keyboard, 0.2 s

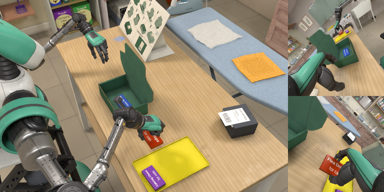R -2 927 696, 0 100 0, 88 0 47, 51, tips 15 13 124, 24 79 125, 7 79 125, -10 41 58, -21 40 53. L -251 889 1151, 17 97 -19, -67 26 70, 73, tips 15 -3 124, 24 -91 126, 6 -91 125, -10 -40 66, -22 -39 60. Base. Camera 1026, -2 71 70, 100 3 0

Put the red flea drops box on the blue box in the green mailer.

R> a32 r9 w36 q1 x15 thumb 0 1 -1
